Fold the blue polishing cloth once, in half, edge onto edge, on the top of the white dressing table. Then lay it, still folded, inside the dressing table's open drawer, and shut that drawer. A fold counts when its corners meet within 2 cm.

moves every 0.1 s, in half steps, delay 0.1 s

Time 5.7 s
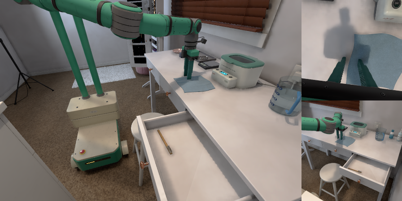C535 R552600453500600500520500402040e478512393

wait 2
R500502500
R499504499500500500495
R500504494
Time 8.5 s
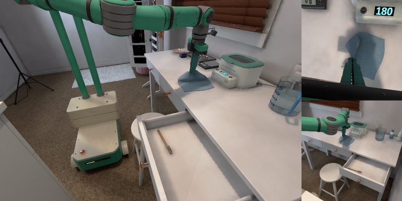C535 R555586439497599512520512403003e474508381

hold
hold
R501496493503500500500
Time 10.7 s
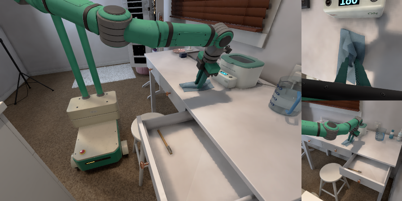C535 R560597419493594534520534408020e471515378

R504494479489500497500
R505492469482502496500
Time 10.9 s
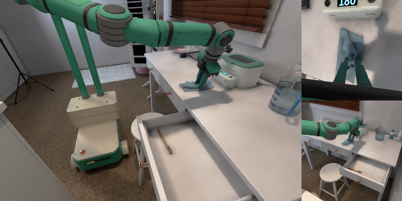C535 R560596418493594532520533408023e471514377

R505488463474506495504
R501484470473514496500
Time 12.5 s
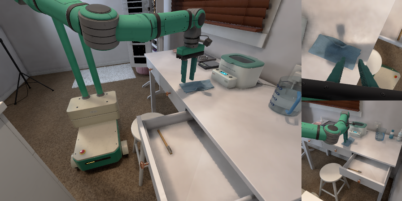C535 R543587418500600500409500459043e462514364

R487498507501526501500
R494500503
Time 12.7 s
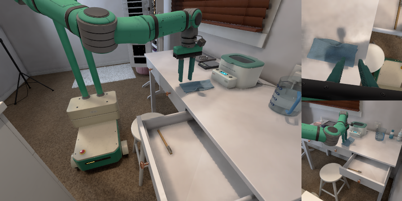C535 R541587420500600500403501474043e461516364

hold
R500500500499500501500
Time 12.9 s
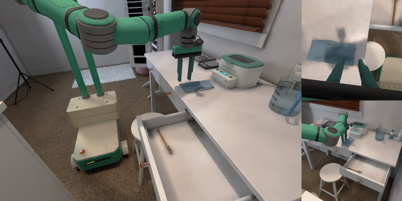C535 R540587420500600500402500479043e461516364

hold
R499500501500500500500
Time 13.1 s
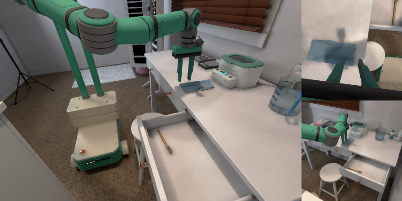C535 R540587420500600500402500479043e461516364

hold
R500502500
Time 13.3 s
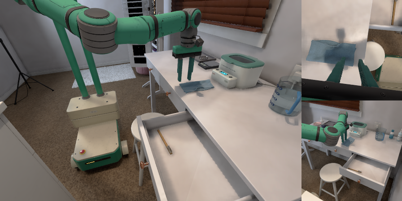C535 R540587420500600500402500479043e461516364

R503508494
R505518491501500499500
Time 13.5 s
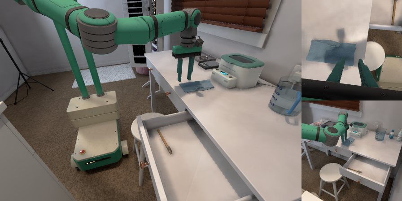C535 R540588420500600500402500479043e461516364

R505534489500500497500
R505546486500500497500
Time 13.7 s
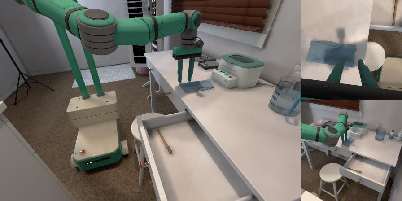C535 R541589419500600500402500479043e461517364

R504542490
R501530496
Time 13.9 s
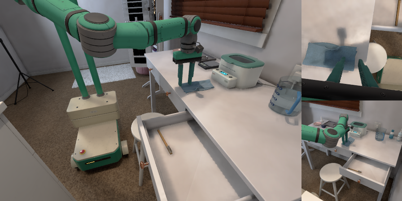C535 R541595418501600500402501479043e460519364

R500520500
R500514500
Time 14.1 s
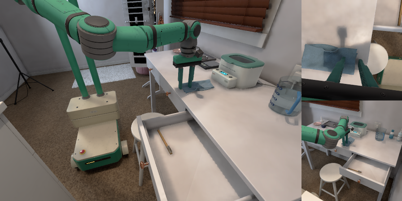C535 R541598417501600500402501479043e459521364

hold
R500504500500500500497
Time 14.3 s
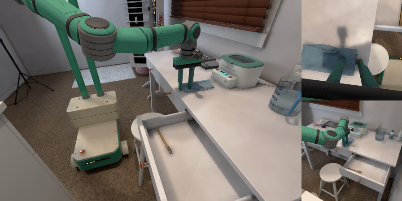C535 R542599417501600500402502479043e459521365

R504504501
R507504501500500500489
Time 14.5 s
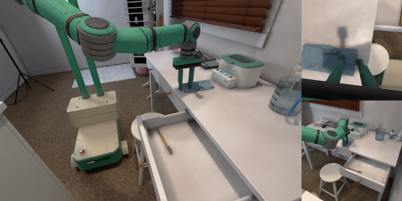C535 R542600417502600500402502479041e459521365

R509504503
R510504501500500500490
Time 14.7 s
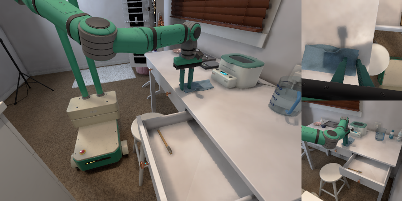C535 R542599417502600500402502479030e460521365

R511504503
R510504501500500500490
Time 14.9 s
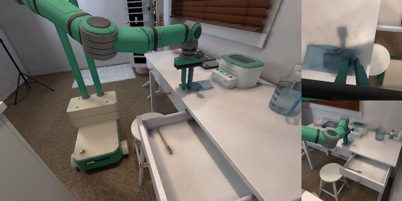C535 R544599418502600501402502479020e460521366

R510504504500500500490
R509504503
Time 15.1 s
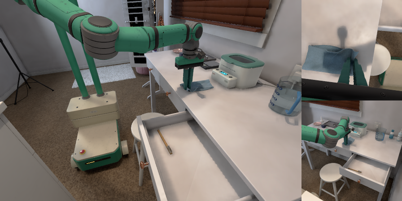C535 R545599418502600500402502479010e461521367

hold
R503504500
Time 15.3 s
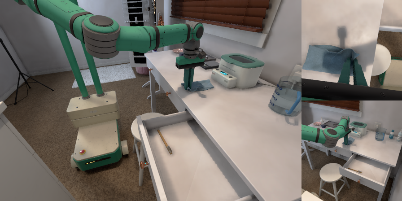C535 R546599418502600500402502479010e462520367

R501504501500500500495
R501504501500500500495
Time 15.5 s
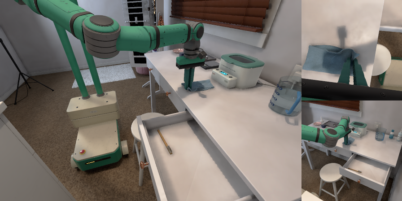C535 R546599418502600501402502479010e462520368

hold
hold
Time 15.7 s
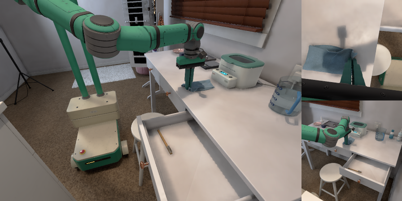C535 R546599418502600500402502479004e462520368

hold
R501494501
R501480501
R506460503500500503500
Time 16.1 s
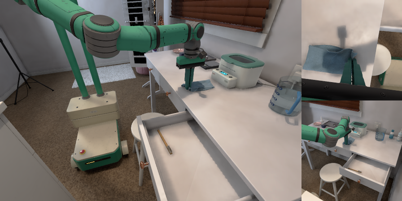C535 R546599418502600500402502479003e462520368

R507446501
R507454501
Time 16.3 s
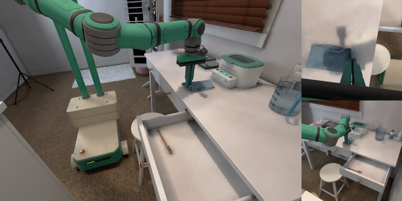C535 R547595418501600500402501479003e463518368

R506468500499500501500
R501484501
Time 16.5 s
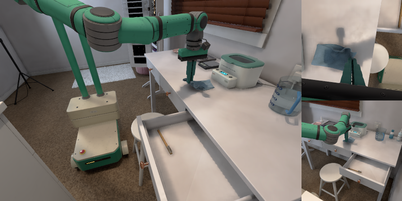C535 R547589418501600500402501479003e464515368

hold
hold
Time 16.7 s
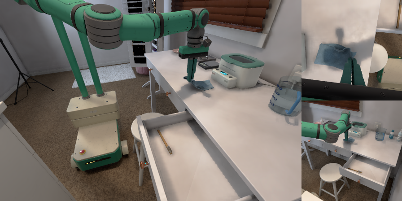C535 R548588419500600500402500479003e465514368

hold
R501488499
R503472500500498500500
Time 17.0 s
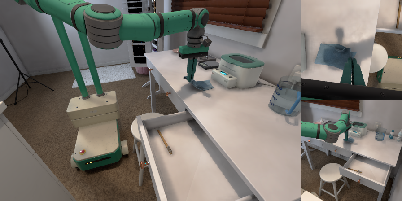C535 R548588419500600500402500479003e465514368

R507446501500494500500
R510426501500492500500
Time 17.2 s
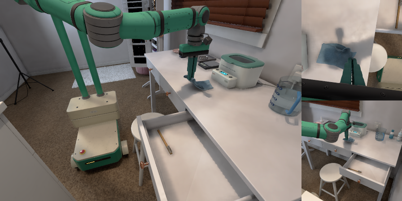C535 R548585419500600500402500479003e465512368

R508410497500492500500
R505408489501488501500e507456493
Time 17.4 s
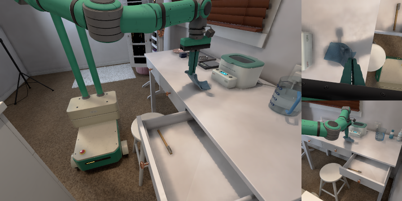C535 R549576419500600500403500476003e467508367

R492432470501468501500e494468478
R479462452499446501500e478478462
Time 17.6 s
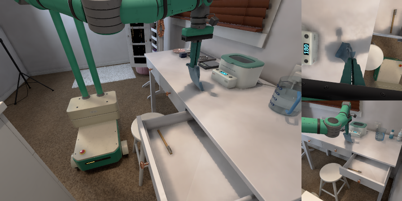C535 R550566418500600500404500472003e468503366

R467484439497434500500
R461498430499432501500
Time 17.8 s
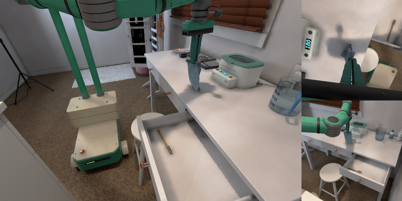C535 R547562413500600500412500453003e465500362

R458504425499432501500
R457504426500432500500
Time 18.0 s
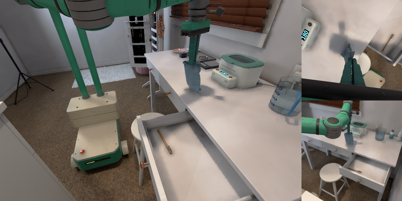C535 R543561405500600499427499432003e460499356

R457504426500430500500
R458504425499430501500
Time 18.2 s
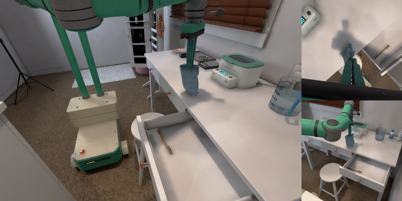C535 R539562397501600499447499415003e454498349

R458502425499432501500
R458504428500432503500e444500458
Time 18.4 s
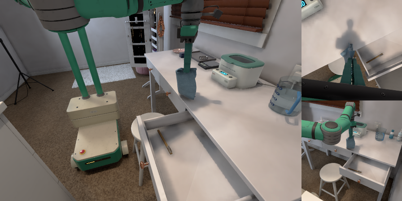C535 R534562388501600498472499404003e448498343

R464514433500432503500
R473526441500438500500
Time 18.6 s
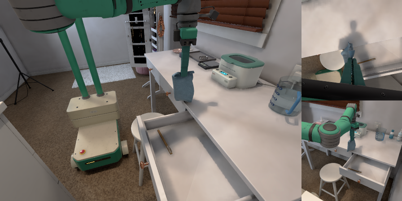C535 R529563380501600499498499400003e442497339

R483546451500464500500
R490568461499488501500
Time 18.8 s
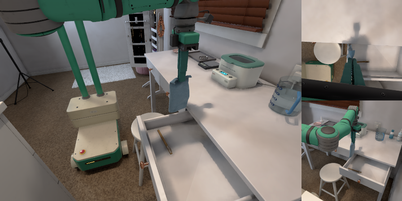C535 R526565373502600499522499402003e437498335

R499578472
R504580476499500499500
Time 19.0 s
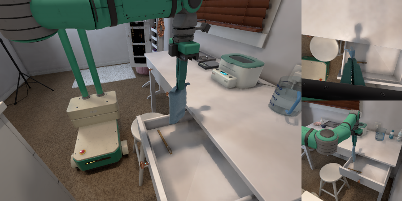C535 R525573369501600499527498404003e434501334

R508570472
R510558466
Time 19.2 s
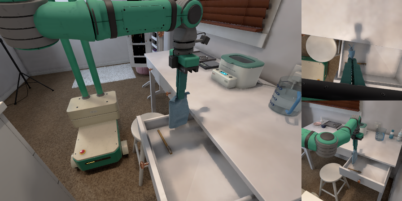C535 R526582366501600498527498404003e434505335

R512544459497502497500
R513534452
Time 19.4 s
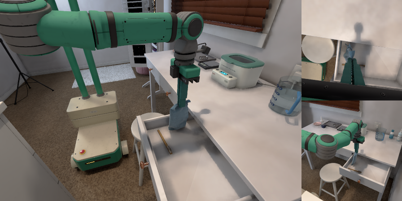C535 R527588363501600498527498404003e434508336

R513528449498500496500
R513528449
